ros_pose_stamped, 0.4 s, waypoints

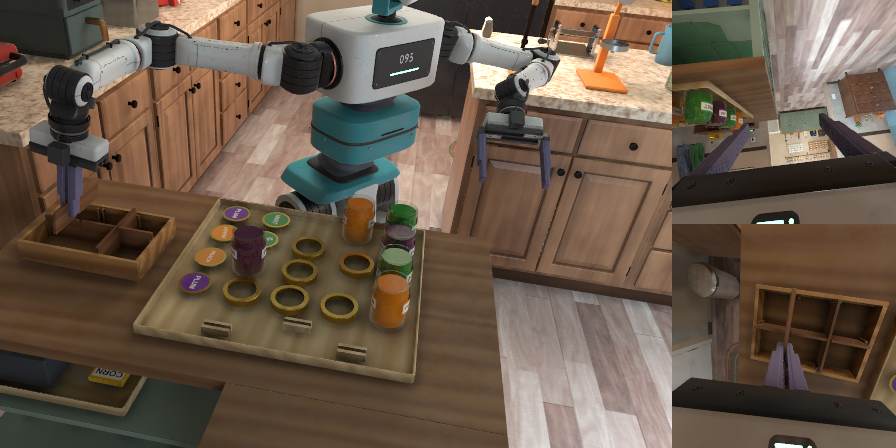R -12 -758 1000, -13 -11 -99, 78 60 -17, 4. L 477 36 1049, 60 -64 -47, 73 68 0, 128. Base. Camera 1033 -1052 1636, -60 59 -54, 66 74 8
right_pose: {position: {x: -0.0124, y: -0.7582, z: 0.9999}, orientation: {x: -0.440, y: -0.894, z: 0.079, w: 0.035}}
right_gripper: {position: 0.0041}
left_pose: {position: {x: 0.4772, y: 0.0356, z: 1.0487}, orientation: {x: 0.340, y: 0.787, z: -0.206, w: 0.472}}
left_gripper: {position: 0.1280}
base: {forward: 0.0000, left: 0.0000, turn_left: 0.000}

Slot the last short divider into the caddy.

right_pose: {position: {x: -0.0124, y: -0.7582, z: 0.9959}, orientation: {x: -0.441, y: -0.893, z: 0.079, w: 0.035}}
right_gripper: {position: 0.0001}
left_pose: {position: {x: 0.4778, y: 0.0355, z: 1.0489}, orientation: {x: 0.340, y: 0.787, z: -0.206, w: 0.472}}
base: {forward: -0.0005, left: 0.0001, turn_left: 0.000}
